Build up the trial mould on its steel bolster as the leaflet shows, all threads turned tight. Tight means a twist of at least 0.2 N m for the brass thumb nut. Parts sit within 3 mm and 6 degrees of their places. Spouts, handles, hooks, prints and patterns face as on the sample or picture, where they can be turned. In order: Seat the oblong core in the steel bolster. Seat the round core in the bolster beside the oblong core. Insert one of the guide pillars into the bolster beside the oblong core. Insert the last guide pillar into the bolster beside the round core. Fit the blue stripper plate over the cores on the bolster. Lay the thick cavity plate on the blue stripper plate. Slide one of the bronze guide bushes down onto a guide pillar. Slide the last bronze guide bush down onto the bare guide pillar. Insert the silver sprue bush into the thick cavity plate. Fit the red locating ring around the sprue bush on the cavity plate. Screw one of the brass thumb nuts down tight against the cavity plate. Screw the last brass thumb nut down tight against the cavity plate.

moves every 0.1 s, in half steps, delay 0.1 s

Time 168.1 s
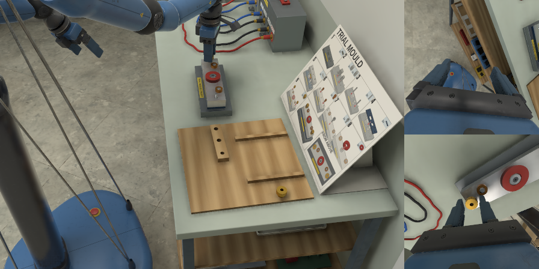C544 R507724576500600500494500400032e463647512 L407714569542587526582476448094e315643516

hold
hold
R500498500500500500500
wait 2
R500498500500542500500
R500498500500584500500
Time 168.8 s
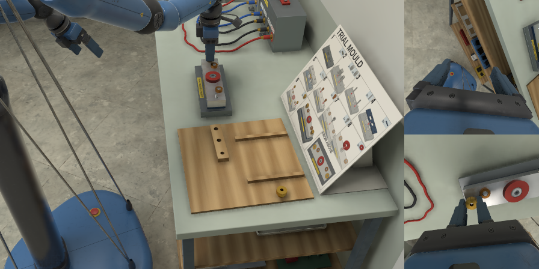C544 R507724576500600500491500400025e463647512 L407714569542587526582476448094e315643516

R500498500500598500500
R500498500500600500500
R500498500500600500500
R500498500500600500500
R500498500500600500500
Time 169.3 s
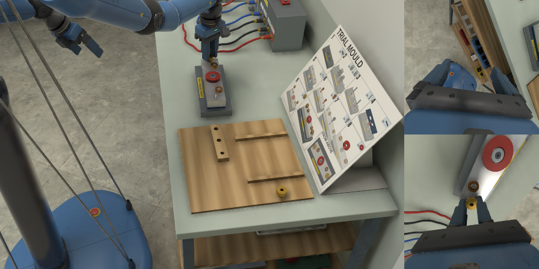C544 R507724576500600500419500441025e463647512 L407714569542587526582476448094e315643516

R500498500500600500500
R500498500500600500500
R500498500500600500500
R500498500500600500500
R500498500500600500500
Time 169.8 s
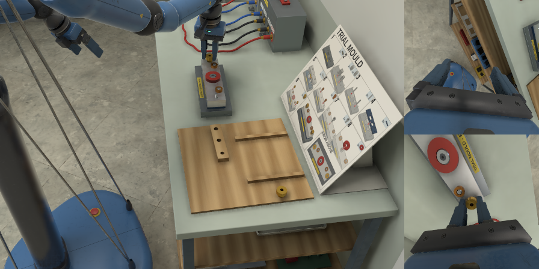C544 R507724576500600500405500531025e463648512 L407714569542587526582476448094e315643516

R500498500500600500500
R500498500500600500500
R500498500500600500500
R500498500500598500500
R500498500500584500500
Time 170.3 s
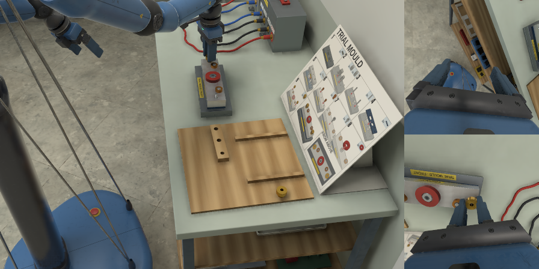C544 R506724576500600500479500598025e462648512 L407714569542587526582476448094e315643516

R500498500500568500500
R500498500500562500500
R500498500500562500500
R500498500500560500500
R500498500500560500500
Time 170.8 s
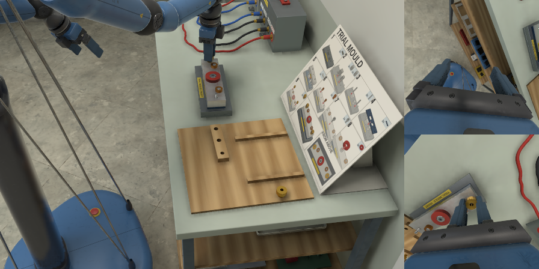C544 R507724576500600500534500594024e462648512 L407714569542587526582476448094e315643516

R500498500500562500500
R500500500500498500500
hold
hold
hold
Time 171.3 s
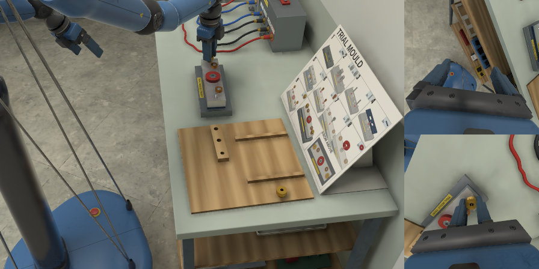C544 R507724576500600500549500587024e463647512 L407714569542587526582476448094e315643516

hold
R500500500500496500512
hold
hold
hold
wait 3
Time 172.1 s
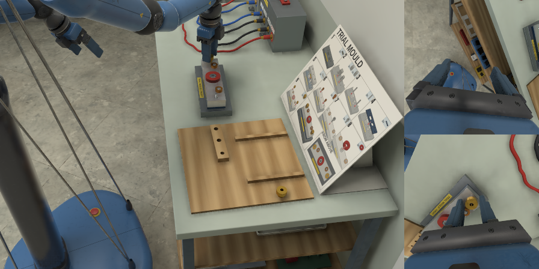C544 R507724576500600500548500588036e463647512 L407714569542587526582476448094e315643516

hold
R500486500
R500476498502500498500
R508472487509496493500
R516472470515490488500
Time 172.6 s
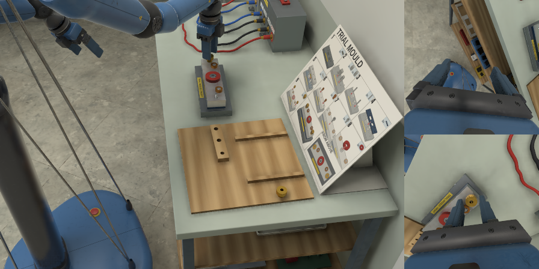C544 R507721576501600502547498588036e462649511 L407714569542587526582476449094e315643516

R524476450522484482500
R529484435525480477500
R535490417523476470500
R543494400520472464500
R549498391512472463500
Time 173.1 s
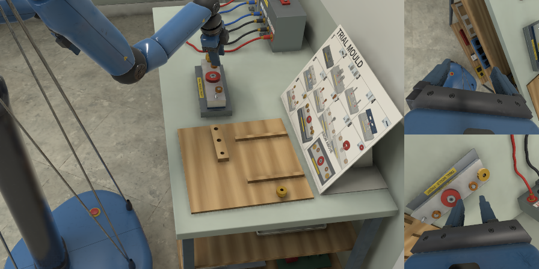C544 R515715559520595524527471592036e452669488 L407714569542587526582476448094e315643516

R549502387502474466504
R547506387495476471500
R545508386489478475500
R545510384482480478500
R543512382480482482500
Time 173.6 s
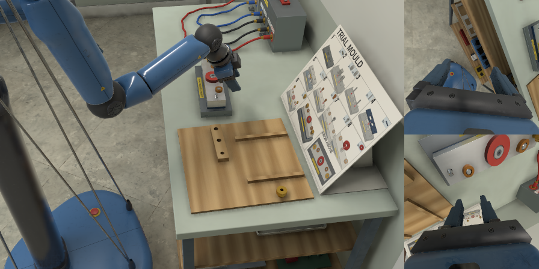C544 R527717528539587530495470595040e441679467 L407714569542587526582476448094e315643516

R542514382478482483500
R541514384476482485500
R541514384475484489500
R542516382473484493500
R540518382472482499500
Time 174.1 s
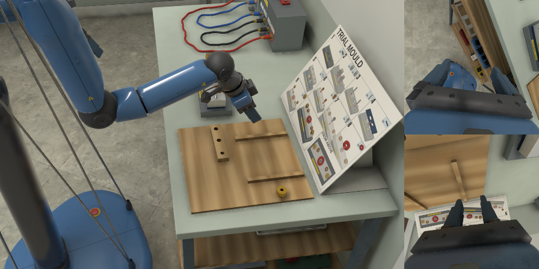C544 R539720495546587518476492597040e437680459 L407714569542587526582476448094e315643516

R539520384471482505500
R539520384473482511500
R535522383474480519500
R533522385479478528500
R528524391482478536500
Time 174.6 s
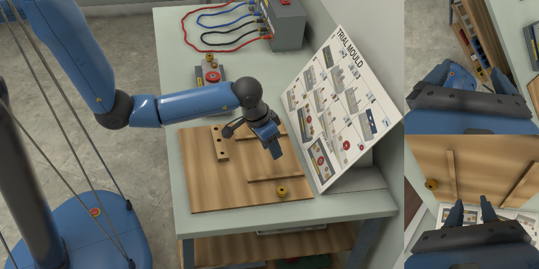C544 R549726463535594504457512590040e447678456 L407714569542587526582476448094e315643516

R525522404487480541500
R519518422494482540500
R512512447497486530500
R503510472498492518500
R499506488499498508500
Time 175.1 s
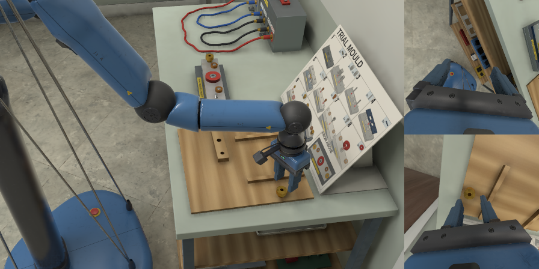C544 R555732442503600500440501580040e472666449 L407714569542587526582476448094e315643516

R500502496500500502500
R500500498
hold
hold
hold
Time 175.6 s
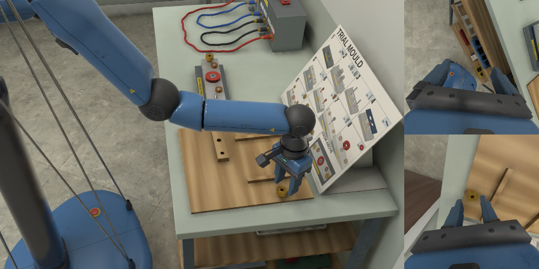C544 R554732441500600500440500580040e475664448 L407714569542587526582476448094e315643516

hold
R498500502
R490506499
R484514496500502502500
R489520495
R494522497
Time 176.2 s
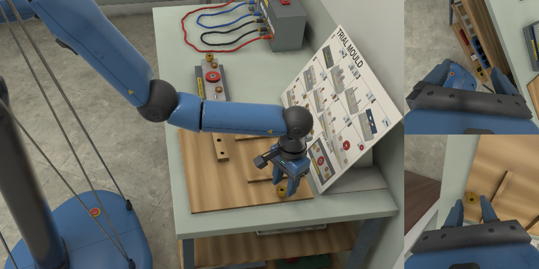C544 R553734440500600500440500580040e474665448 L407714569542587526582476448094e315643516

R498514500
hold
hold
R498498500500500500460
hold
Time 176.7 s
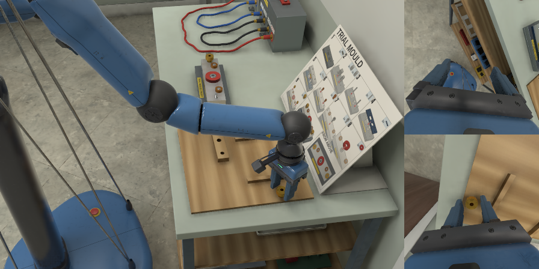C544 R552737440500600500441500580040e474665448 L407714569542587526582476448094e315643516

R500500500
hold
hold
hold
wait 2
R498490504500498500500
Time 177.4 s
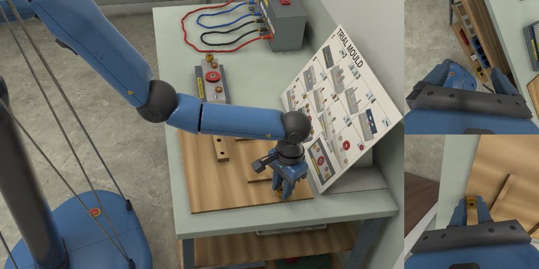C544 R552737440500600500441500580026e474665448 L407714569542587526582476448094e315643516

R495480509500492500500
R489474525500476500500
R481470542500460500500
R469470561500442500500
R463470576500428500500
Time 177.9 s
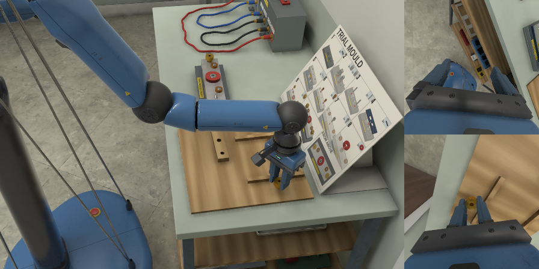C544 R549731447500600500424500565025e468669452 L407714569542587526582476448094e315643516

R458472586500418500500
R458474588500414500500
R458478588502414502500
R458480588502414502500
R460480588500414500500
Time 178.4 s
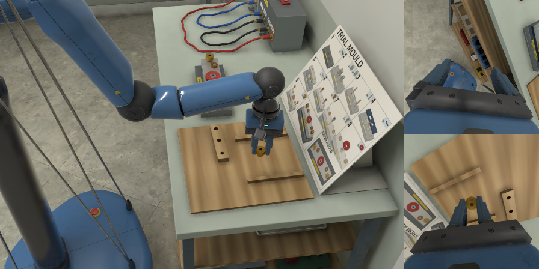C544 R538724468500600500400500499025e460673458 L407714569542587526582476448094e315643516

R458482586500412500500
R458484586502412500500
R458484586502414502500
R460484586500414500500
R460486584500414500500
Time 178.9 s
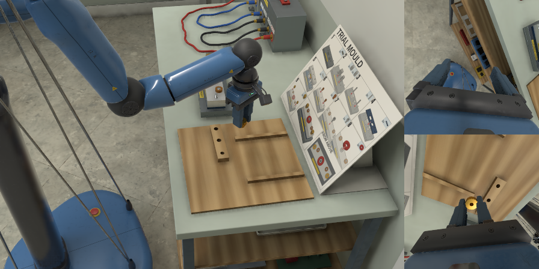C544 R527720492500600500434500425025e453675465 L407714569542587526582476448094e315643516

R460488584502414502500
R460490584502414500500
R461492582500416500500
R463494576500422500500
R471500563502438500500
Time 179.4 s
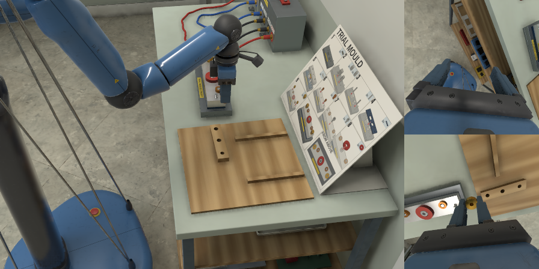C544 R516717516500600499510499400025e451675472 L407714569542587526582476448094e315643516

R479504546502454500500
R487508527500472500500
R495510511500488500500
R498508504502496500500
hold
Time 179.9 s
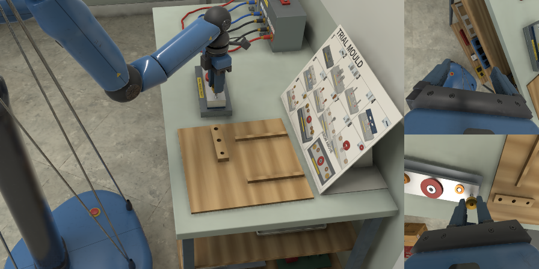C544 R511718527500600500546499411025e450674476 L407714569542587526582476448094e315643516

R500500500500500500500
hold
hold
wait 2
R502500498
R504502498
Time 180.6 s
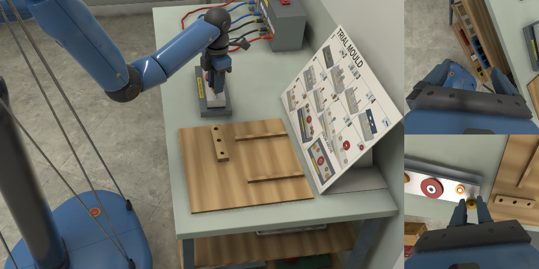C544 R510719527500600500547500412025e450674476 L407714569542587526582476448094e315643516

R502504498
R500508500
R500510500
R500508500
R500508500
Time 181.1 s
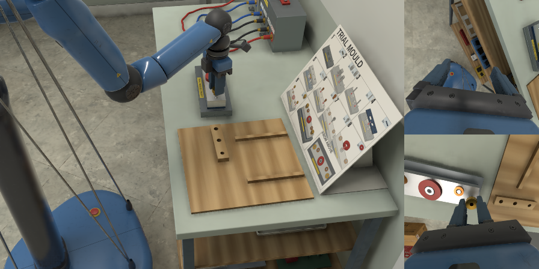C544 R511721527500600500547500412025e450674476 L407714569542587526582476448094e315643516

R500510500
R500510500
R500510500
hold
R500500500
